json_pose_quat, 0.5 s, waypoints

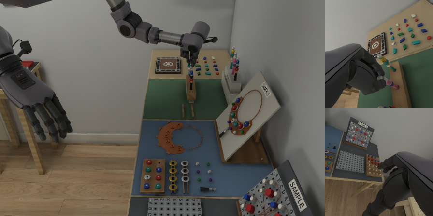R 430 -399 373, 0 0 -100, 100 0 0, 96, tips 15 -12 123, 26 105 124, 5 106 125, -16 106 122, -40 102 103. L 403 486 158, 0 0 -100, 74 -68 0, 7, tips 15 -35 124, 21 -57 125, 5 -57 125, -11 -40 65, -27 -38 58. Base. Camera 942 -742 777, -42 72 -55, 87 49 -1
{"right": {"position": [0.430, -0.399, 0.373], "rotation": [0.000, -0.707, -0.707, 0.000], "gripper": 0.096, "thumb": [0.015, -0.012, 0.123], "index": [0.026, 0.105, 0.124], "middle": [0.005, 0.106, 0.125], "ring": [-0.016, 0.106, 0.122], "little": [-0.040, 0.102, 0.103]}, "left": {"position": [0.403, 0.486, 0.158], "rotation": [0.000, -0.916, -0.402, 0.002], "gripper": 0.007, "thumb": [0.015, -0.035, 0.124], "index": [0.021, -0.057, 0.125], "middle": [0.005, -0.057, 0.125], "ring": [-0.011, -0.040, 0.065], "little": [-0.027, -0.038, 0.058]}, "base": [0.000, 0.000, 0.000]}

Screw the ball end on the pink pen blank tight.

{"right": {"position": [0.431, -0.399, 0.372], "rotation": [0.001, -0.707, -0.707, -0.001]}, "left": {"position": [0.403, 0.486, 0.159], "rotation": [-0.001, -0.986, -0.169, 0.000], "gripper": 0.000, "thumb": [0.016, -0.045, 0.121], "index": [0.020, -0.050, 0.123], "middle": [0.005, -0.054, 0.123], "ring": [-0.011, -0.040, 0.059], "little": [-0.027, -0.037, 0.054]}}
